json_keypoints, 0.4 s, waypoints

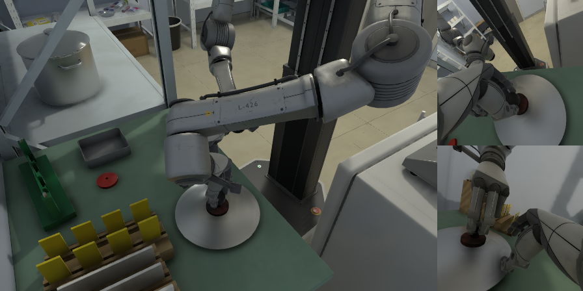R 558 159 886, 48 34 -81, 87 -7 48, 62, tips 12 12 132, 25 90 136, 6 89 135, -11 90 131. L 552 245 908, 0 1 -100, 85 53 1, 28, tips 14 -24 134, 25 -68 135, 6 -69 135, -11 -45 62. Base. Camera 841 613 1476, -46 -59 -66, -78 62 0
{"right": {"points": [501.1, 118.3, 983.1, 522.8, 162.1, 866.2, 593.9, 156.3, 905.7], "thumb": [12.5, 11.9, 131.6], "index": [24.6, 89.9, 135.6], "middle": [6.4, 89.4, 135.3], "ring": [-11.2, 90.3, 131.3]}, "left": {"points": [551.5, 244.0, 1028.3, 572.3, 257.4, 908.5, 531.7, 232.0, 908.2], "thumb": [14.3, -24.2, 133.6], "index": [25.2, -67.6, 135.3], "middle": [5.5, -68.9, 135.0], "ring": [-11.0, -44.8, 61.5]}, "base": [0.0, 0.0, 0.000]}

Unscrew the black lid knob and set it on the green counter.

{"right": {"points": [500.5, 119.1, 980.2, 519.4, 162.6, 861.2, 597.1, 156.5, 904.9], "thumb": [11.4, 3.7, 131.6], "middle": [6.4, 89.4, 135.4], "ring": [-11.3, 90.1, 131.3]}, "left": {"points": [551.6, 245.0, 1026.2, 556.0, 261.5, 906.3, 549.0, 229.5, 906.1], "thumb": [16.8, -61.7, 120.1], "index": [22.4, -48.3, 128.1], "middle": [5.5, -50.8, 126.8], "ring": [-11.0, -46.3, 60.3]}, "base": [-0.1, -0.1, 0.000]}
